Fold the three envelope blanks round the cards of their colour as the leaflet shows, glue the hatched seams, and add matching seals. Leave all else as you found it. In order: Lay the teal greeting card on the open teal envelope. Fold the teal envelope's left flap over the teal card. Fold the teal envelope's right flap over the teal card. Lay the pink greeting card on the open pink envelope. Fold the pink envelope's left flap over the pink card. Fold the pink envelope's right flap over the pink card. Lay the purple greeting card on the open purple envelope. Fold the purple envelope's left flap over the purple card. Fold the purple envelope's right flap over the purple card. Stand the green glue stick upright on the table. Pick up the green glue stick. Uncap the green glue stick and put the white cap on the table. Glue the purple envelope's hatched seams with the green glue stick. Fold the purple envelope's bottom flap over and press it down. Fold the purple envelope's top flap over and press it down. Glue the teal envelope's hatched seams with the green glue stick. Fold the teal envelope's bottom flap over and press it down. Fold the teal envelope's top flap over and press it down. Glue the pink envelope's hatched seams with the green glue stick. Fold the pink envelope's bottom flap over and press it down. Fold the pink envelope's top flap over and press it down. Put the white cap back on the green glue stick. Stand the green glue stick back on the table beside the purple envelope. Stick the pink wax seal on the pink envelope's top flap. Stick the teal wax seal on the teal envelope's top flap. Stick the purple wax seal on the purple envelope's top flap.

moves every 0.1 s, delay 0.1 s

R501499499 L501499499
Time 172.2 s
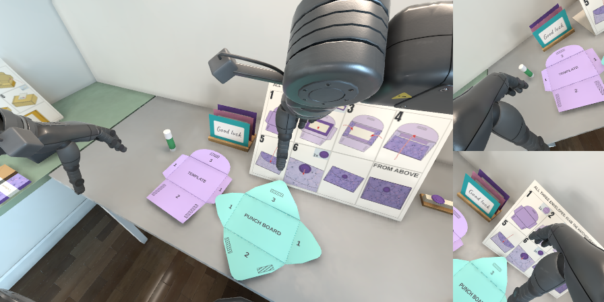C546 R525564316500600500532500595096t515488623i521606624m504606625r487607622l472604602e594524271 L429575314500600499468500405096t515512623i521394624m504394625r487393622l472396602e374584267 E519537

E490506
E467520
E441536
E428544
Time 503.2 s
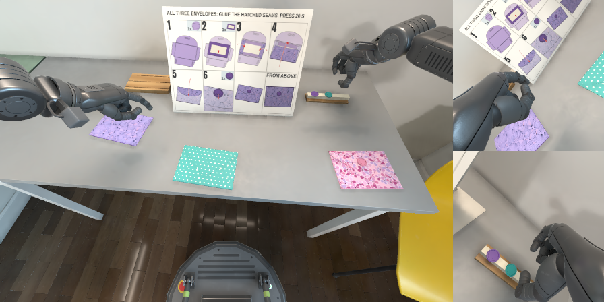C558 R593603384501600503494497600022t517521606i517572607m506544574r490541566l478539559e615544283 L437594331504600508450509414000t532422595i528391621m506460564r490463559l478463555e367543251 E500549

hold
R503511499
R504522499500500501500
R503528499
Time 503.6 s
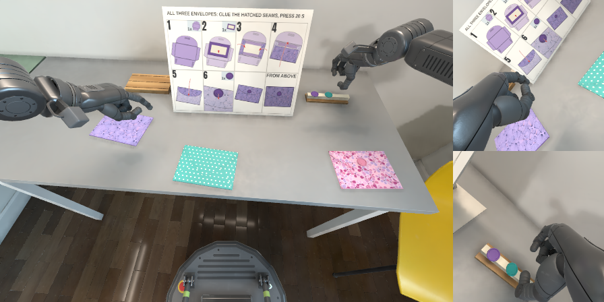C558 R594606384500600503494497600022t517521606i517572607m506544574r490541566l478539559e615544283 L437594331504600508450509414000t532422595i528391621m506460564r490463559l478463555e366543251 E500549

R501525499
R501515499
hold
hold
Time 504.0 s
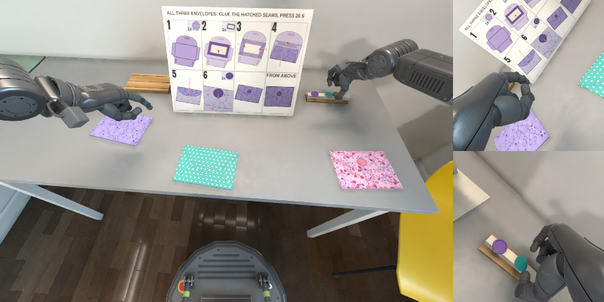C558 R595615384500600503494497600022t517521606i517572607m506544574r490541566l478539559e615549284 L437594331504600508450509414000t532422595i528391621m506460564r490463559l478463555e366543251 E500549

hold
R499509499
R498518499
R498515499
hold
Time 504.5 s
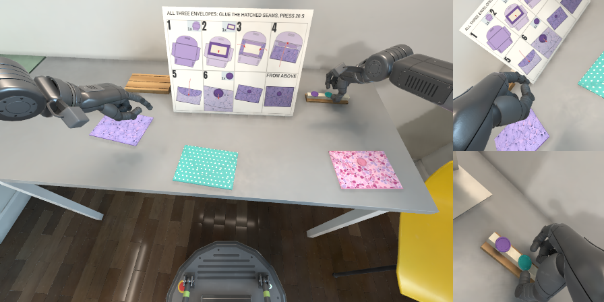C558 R594619384500600503494497600022t517521606i517572607m506544574r490541566l478539559e614551285 L437594331504600508450509414000t532422595i528391621m506460564r490463559l478463555e366543251 E500549

hold
hold
hold
Rt500503500i500497500
Rt500505500i500495500
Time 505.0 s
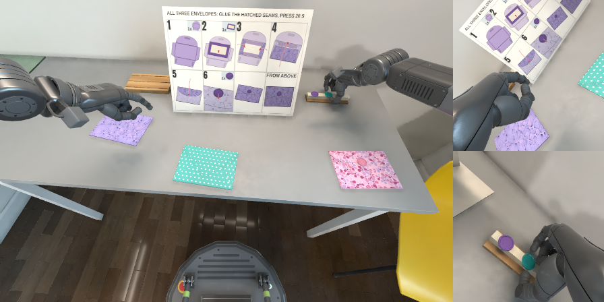C558 R594621384500600503494497600022t517521606i517572607m506544574r490541566l478539559e614552285 L437594331504600508450509414000t532422595i528391621m506460564r490463559l478463555e366543251 E500549

hold
Rt500503500i500495500
Rt500502500i500495500
hold
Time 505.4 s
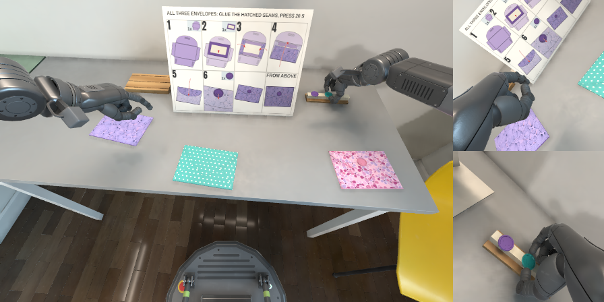C558 R594621384500600503494497600014t517526606i517566608m506544574r490541566l478539559e614552285 L437594331504600508450509414000t532422595i528391621m506460564r490463559l478463555e366543251 E500549

Rt500497500i500498500
Rt500500499i500499499m500500499r500500499l501500499
Rm500500498r500500498l501500498
Ri500498499m500500497
Rr499500498l500500498
hold
Rm500500499
R500498499r500500499
R500493499
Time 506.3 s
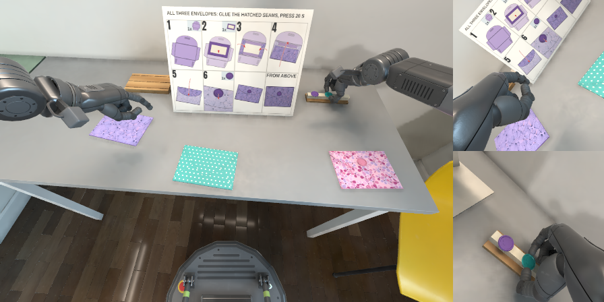C558 R594621384500600503494497600013t517526606i518564607m506544571r490540563l479539557e614552285 L437594331504600508450509414000t532422595i528391621m506460564r490463559l478463555e366543251 E500549

R499487498t500501500e501491499
R495480493
R489477486
R480484474500499500500
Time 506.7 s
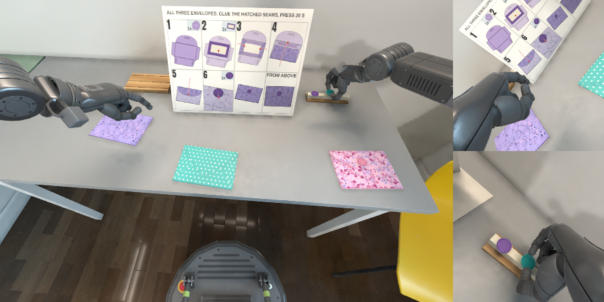C558 R593616383500600503494497600013t517526606i518564607m506544570r490540563l479539557e615549283 L437594330504600508450509414000t532422595i528391621m506460564r490463559l478463555e366543251 E500549

R472495463
R468501459500499500500
R467501459500498500500
R465501460e507497490
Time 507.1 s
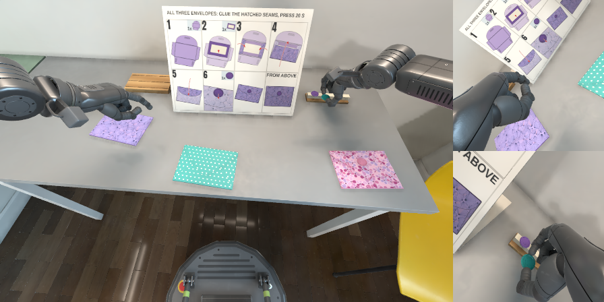C558 R582612369500600504493496600013t517526606i518564607m506544570r490540563l479539557e621545276 L437594331504600508450509414000t532422595i528391621m506460564r490463559l478463555e366543251 E500549

R463501463499498500500
R459502469
R455503475499498500500
R452503478499498500500e487500518
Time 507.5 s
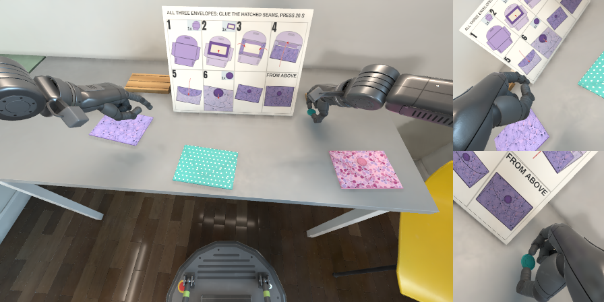C558 R566613354500600504490496599013t517526606i518564607m506544570r490540563l479539557e623545274 L437594331504600508450509414000t532422595i528391621m506460564r490463559l478463555e366543251 E500549

R451503478499497500500e483499521 L501500498500501500500
R451502478e480500523 L508505493501507499500
R452502479500498501500e477502524 L515510488502513498500
R452503478499497501500e474503525 L518514486502515498500
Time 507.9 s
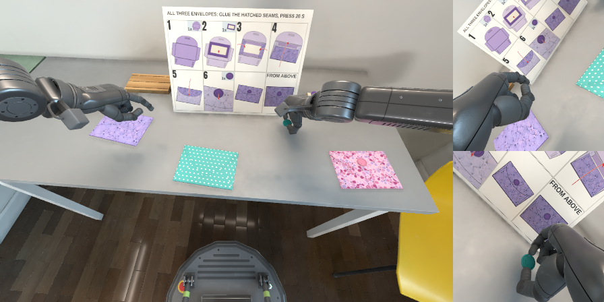C558 R545615345500600503487497599013t517526606i518564607m506544570r490540563l479539557e616546282 L439595330505600508446510416000t532422595i528391621m506460564r490463559l478463555e366543251 E500549

R453502479e472503525 L519514487502516498500
R453502478500498500500e467504526 L520514487502516498500
R453502478500497500500e464505525 L519514486501516498500
R452502478e460506525 L519514486501516498500
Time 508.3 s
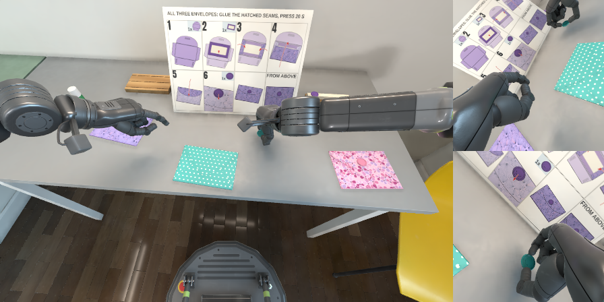C558 R525616336499600502484498599013t517526606i518564607m506544570r490540563l479539557e604547293 L447602324510599509429514431000t532422595i528391621m506460564r490463559l478463555e367545252 E500549

R453502478500498500500e457506523 L519513486502516497500
R453503478500498500500e456506520 L519513486502516497500
R453502479500498500500e454506517 L519513487501516498500
R454502479500498500500e453507514 L519514487501516498500
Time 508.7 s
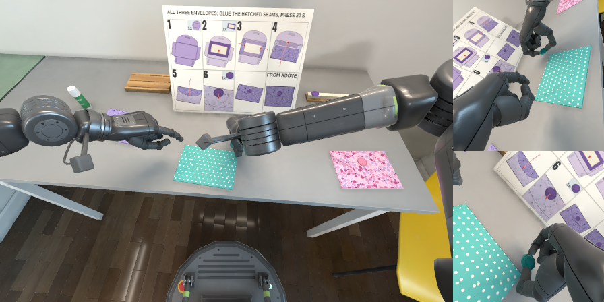C558 R504618327500600502481498598013t517526606i518564607m506544570r490540563l479539557e586549303 L455608318516598508415518451000t532422595i528391621m506460564r490463559l478463555e368546256 E500549

R457502480499498500500e455507511 L519513487502515498500
R473501487 L512507492502510498500
R491499495500499501500
L502499498
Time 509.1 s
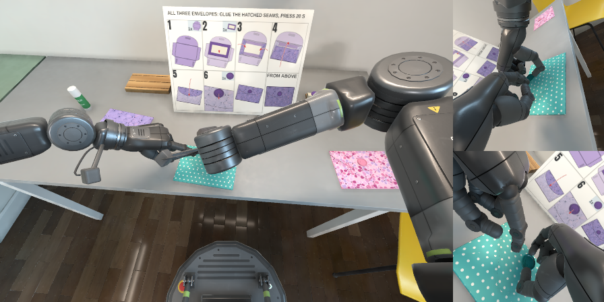C558 R487619319500600501478499598013t517526606i518564607m506544570r490540563l479539557e569552308 L462613314520598507407521470000t532422595i528391621m506460564r490463559l478463555e371549261 E500549

R502499499
hold
hold
hold
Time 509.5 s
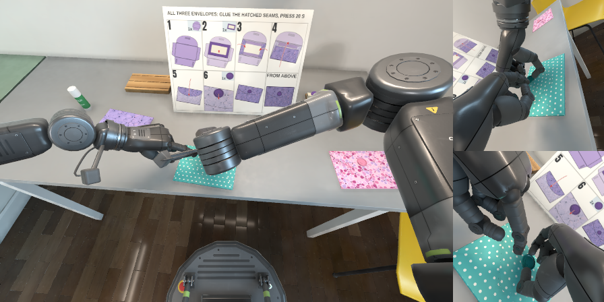C558 R486619319499600502478498597013t517526606i518564607m506544570r490540563l479539557e569552308 L462613314520598507407521470000t532422595i528391621m506460564r490463559l478463555e370549261 E500549

R502507499 L508505502499500501500
R504514499501500499500 L516512504
R504514500 L520516506
R501509500 L518515505
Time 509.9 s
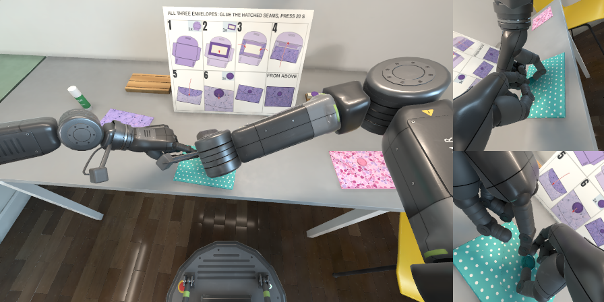C558 R487622319500600502478498597013t517526606i518564607m506544570r490540563l479539557e569554308 L465616315519598506407520470000t532422595i528391621m506460564r490463559l478463555e373549266 E500549

L512512503
L506510500
R501499498 L503510500
L503509500
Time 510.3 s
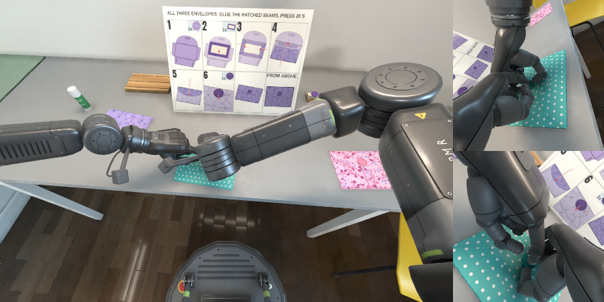C558 R487625319500600502478498597013t517526606i518564607m506544570r490540563l479539557e568556308 L470622316519598506407520470000t532422595i528391621m506460564r490463559l478463555e376551272 E500549

hold
L501502499
hold
hold
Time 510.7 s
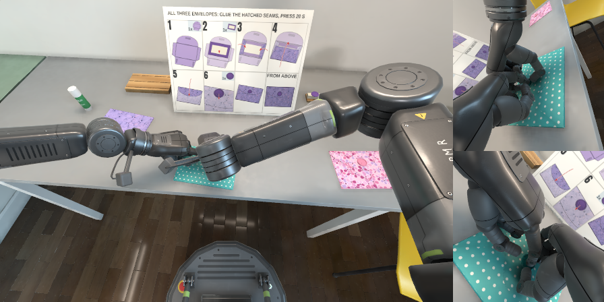C558 R487625319500600502478498597013t517527606i518564607m506544570r490540563l479539557e569556308 L471624317520598506407521470000t532422595i529390621m506460564r490463559l478463555e377552273 E500549

Ri500499500
Ri500499500
Rt500499500i500501500
Rt500498500i500502500 Li500500501
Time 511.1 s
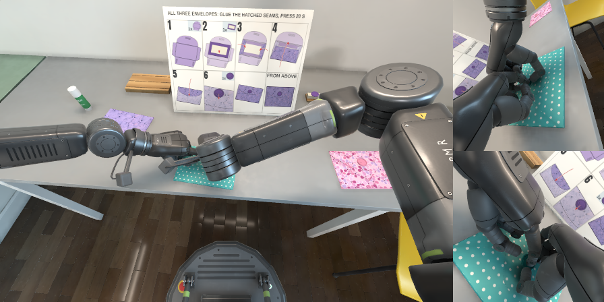C558 R487625319500600502478498597013t517527606i518564608m506544570r490540563l479539557e569556308 L471624317521598506407522470000t532422595i529390621m506460564r490463559l478463555e377552273 E500549

Rt500497500i500503500
Rt499496500i499504500
Rt500495500i499508500m500500502r500500501l500500501
Ri499508500m500500503r500500502l500500502
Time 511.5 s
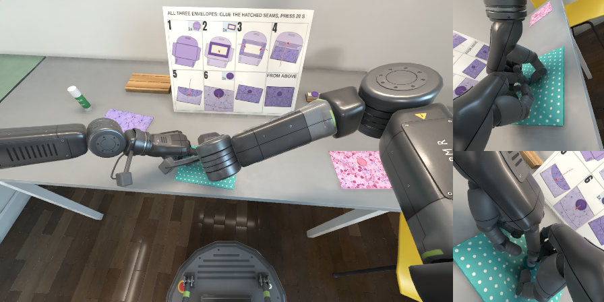C558 R487625319500600502478498597018t516523606i517568607m506544570r490540563l479539557e569556308 L471624317521598506407522470000t532422595i529388621m506460564r490463559l478463555e377552273 E500549

Ri499507500m500500503 Li500502500
Rm500500502r500500502
R501493500t500501500i500501500r500500502l501500501
R502481500i500498500r500500501 Li500503501
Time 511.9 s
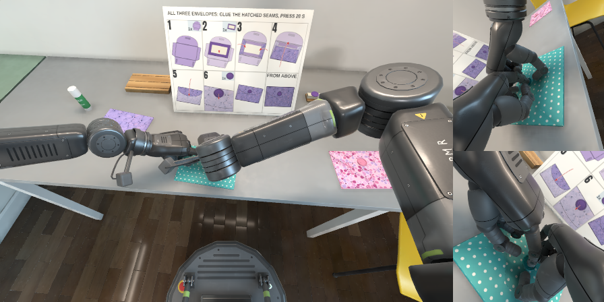C558 R487624319500600502478498597025t517520606i516576607m506543574r490540565l478539558e569556308 L471624317521598506407522470000t532422595i529388621m506460564r490463559l478463555e377552273 E500549

R513476504500501500500m500500498r500500499l500500499e514482498
R530479510500502500500r500500498l500500498e530482494
R544484515500503500500t500499500m500500501r500500501l500500501e544486489 Li500504501
R550488517500504500500t499500500i500499500m500500501r500501500l501500500e549489485
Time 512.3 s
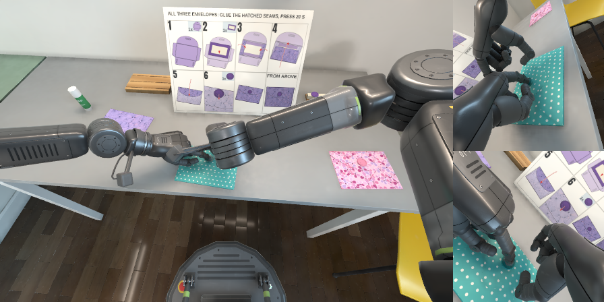C558 R496616322500600503480498598023t517521606i516573607m506543572r490540564l478539558e575550307 L471625317520598506407521470000t532422595i529388620m506460564r490463559l478463555e377552273 E500549

R551490517500504500500t500500501m500500502r500500502l500500502e548490481 Li500504502
R551490517500504500500i500499500m500501500r499500500l501500500e547492477 Li500504502
R551490515500504500500m500500501r500500501l500500501e545493474 L495495498
R552490512500504500500e544493471 L488485496
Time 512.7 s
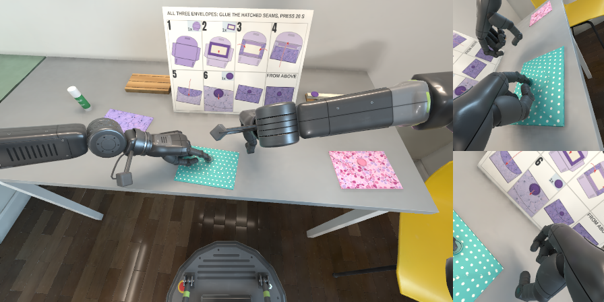C558 R517612330500600502486498599023t517521607i517572607m506544574r490540566l479539559e596546298 L471624317520598506407521470000t532422595i529389621m506460564r490463559l478463555e377552273 E500549

R553490508500503500500e542494467 L483477503500501501500i499503501
R554489505500504500500e541495463 L481475517500503501500i500499500
R554489505500504500500e536497462 L483479532500506501500i500498499
R553490505500504500500e533499461 L487485543500508501500i500497499
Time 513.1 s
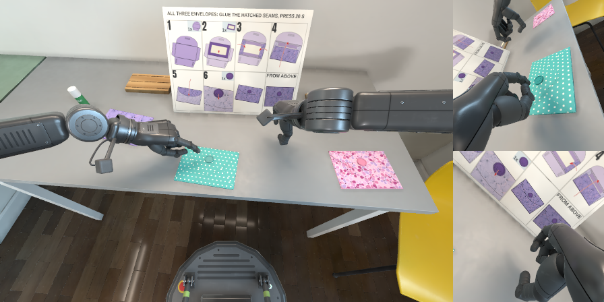C558 R540608334500600503491497600022t517521607i517572607m506543574r490541566l479539560e614543284 L463616322519598506406520473000t532422595i529392622m506460564r490463559l478463555e373551268 E500549

R554490505500504500500e529501460 L489488549500509500500
R554489505500504499500e526501460 L490489550500509500500
R554489504501504499500e522502461 L489489551500509500500
R552490504501504500500e518503463 L489489550500509500500e532503535
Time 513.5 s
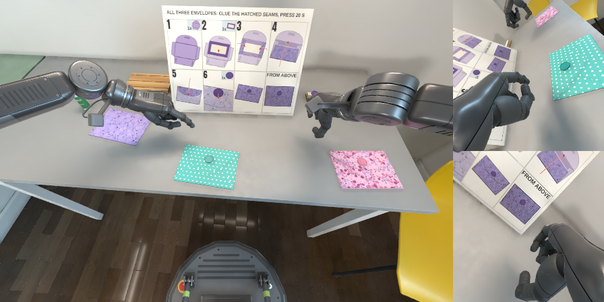C558 R563603336500600503497497600022t517521607i517572607m506543574r490541566l479539560e627543266 L458610342520598502403520485000t532422595i529390621m506460564r490463559l478463555e380553277 E500549

R552490504500504500500 L489490549500509500500e537501535
R548490504500504500500 L490490545501508501500
R545491504500503500500 L491493538500506501500
R548489504500503500500 L494495522500503501500
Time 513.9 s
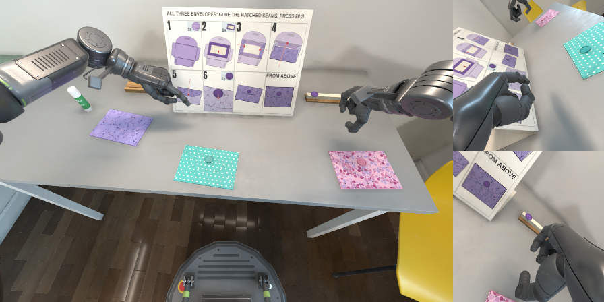C558 R585600338500600503503497600022t517521607i517572607m506543574r490541566l479539560e634545251 L454607363521598500402521498000t532422595i529390621m506460564r490463559l478463555e395554292 E500549

R551489504500504499500
R552489504501505499500
R552488504501504500500 L498499499
R553489504500504500500
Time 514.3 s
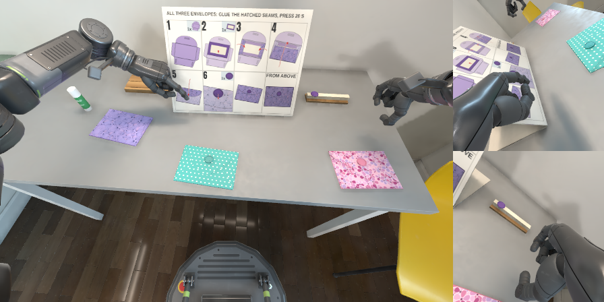C558 R607595340500600503508497600022t517521607i517572607m506543574r490541566l479539560e636547242 L453606366520598499402520500000t532422595i529390621m506460564r490463559l478463555e401555296 E500549

R553490505500504500500
R553490505500504499500
R552489504501504499500
R551488504501504500500
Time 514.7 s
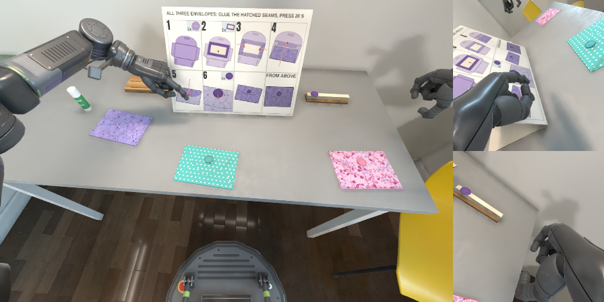C558 R630592342500600503514497599022t517521607i517572607m506543574r490541566l479539560e637548239 L453606366520598499402520500000t532422595i529390621m506460564r490463559l478463555e401555296 E500549

R552488504500504500500
R551489505500504499500e499494512
R547490504500504499500e498492513
R528492502
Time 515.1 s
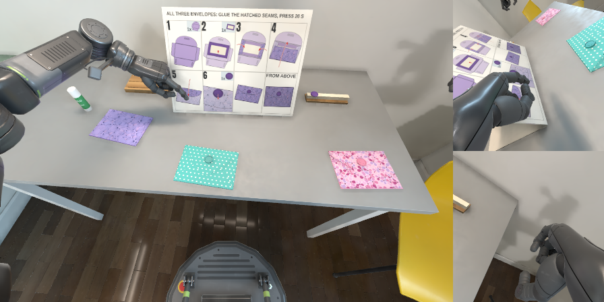C558 R653588345500600503520497598022t517521607i517572607m506543574r490541566l479539560e636547242 L453606366520598499402520500000t532422595i529390621m506460564r490463559l478463555e401555296 E500549

hold
R499498499
hold
hold
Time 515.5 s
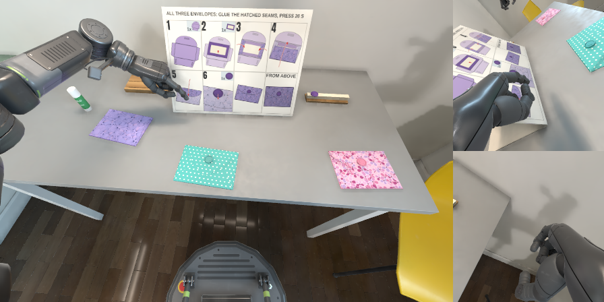C558 R658586345501600503521497598022t517521607i517572607m506543574r490541566l479539560e636546244 L453606366520598499402520500000t532422595i529390621m506460564r490463559l478463555e401555296 E500549

hold
R498498500 L499499499
L498499499
R498498499
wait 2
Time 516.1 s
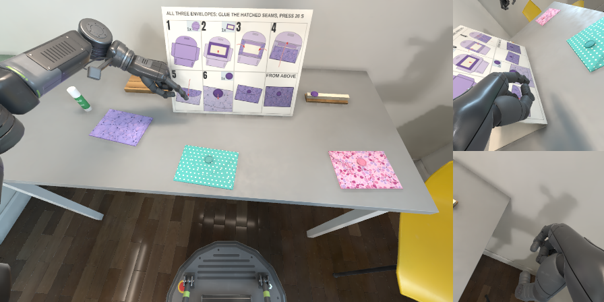C558 R657586345501600503521497598022t517521607i517572607m506543574r490541566l479539560e636545244 L453606366520598499402520500000t532422595i529390621m506460564r490463559l478463555e401555296 E500549

hold
B501505505
B503516518
R496497500 B506531534
B507545548
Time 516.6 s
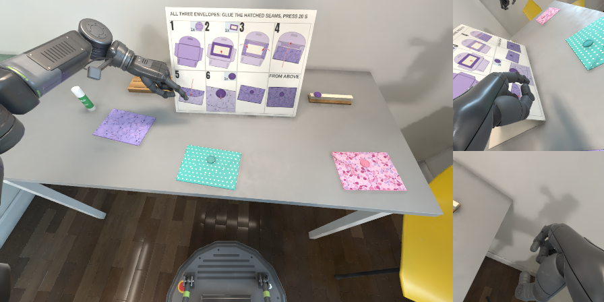C558 R657587345500600504521497598022t517521607i517572607m506543574r490541566l479539560e633546244 L452606367519598499402519500000t532422595i529390621m506460564r490463559l478463555e399555297 E500549

R493495501500500499500 B508553556
B508553557
B508549553
B507539542
